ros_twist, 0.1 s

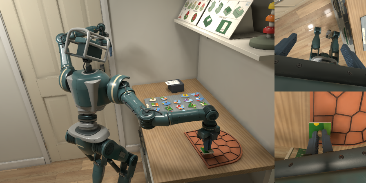R 21 -754 69, -1 -1 -100, 86 -51 -1, 10. L 386 158 388, 0 0 -100, 0 -100 0, 110. Base. Camera -866 -915 834, 76 48 -44, 51 -86 -7

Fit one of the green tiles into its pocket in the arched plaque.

right_twist: {linear: {x: 0.025, y: -0.011, z: -0.048}, angular: {x: 0.00, y: 0.00, z: 0.05}}
right_gripper: {position: 0.000}
left_twist: {linear: {x: 0.000, y: 0.000, z: 0.000}, angular: {x: 0.00, y: 0.00, z: 0.00}}
left_gripper: {position: 0.110}
cmd_vel: {linear: {x: 0.000, y: 0.000}, angular: {z: 0.00}}
